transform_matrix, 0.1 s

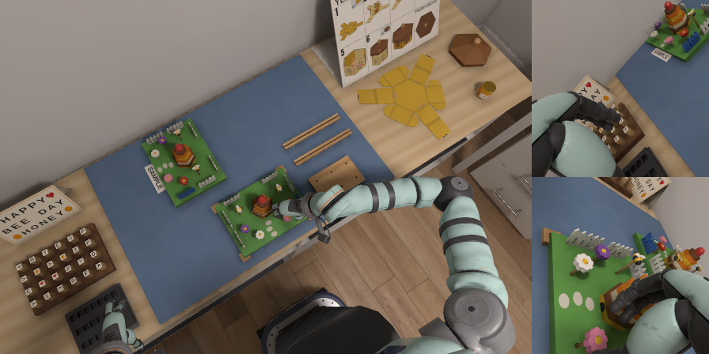R 468 -91 90, 0 0 -100, 71 70 -1, 38, tips 13 14 105, 20 65 105, 5 65 105. L 418 353 252, 0 0 -100, -100 -1 0, 81, tips 13 10 103, 18 -89 104, 3 -89 105. Base. Camera 304 82 1098, 28 -17 -95, -52 -85 0
right matrix: -0.701 0.713 -0.005 0.468 0.713 0.701 -0.003 -0.091 0.001 -0.005 -1.000 0.090; gripper: 0.038; thumb: 0.013 0.014 0.105; index: 0.020 0.065 0.105; middle: 0.005 0.065 0.105
left matrix: 0.005 -1.000 -0.002 0.418 -1.000 -0.005 -0.001 0.353 0.001 0.002 -1.000 0.252; gripper: 0.081; thumb: 0.013 0.010 0.103; index: 0.018 -0.089 0.104; middle: 0.003 -0.089 0.105
base: 0.000 0.000 0.000

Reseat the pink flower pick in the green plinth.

right matrix: -0.701 0.713 -0.004 0.469 0.713 0.701 -0.003 -0.092 0.001 -0.005 -1.000 0.091; index: 0.020 0.065 0.106
